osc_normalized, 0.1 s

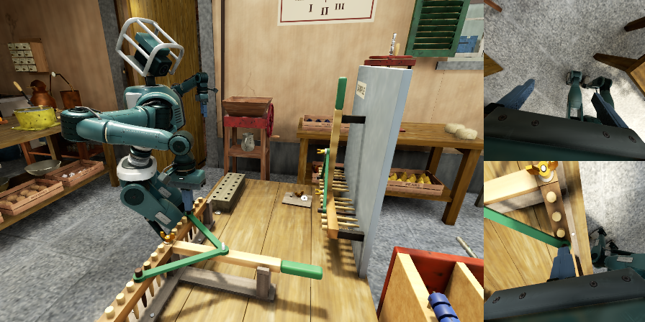R 120 -562 148, 1 -1 -100, -86 51 -1, 0. L 297 282 277, 0 0 -100, 0 -100 0, 110. Base. Camera 93 -1266 571, 26 89 -37, 96 -28 -1

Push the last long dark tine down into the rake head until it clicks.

[0.006, 0.003, 0.078, -0.007, -0.004, 0.028, 1.00, 0.000, 0.000, 0.000, 0.000, 0.000, 0.000, -1.00, 0.000, 0.000, 0.000]
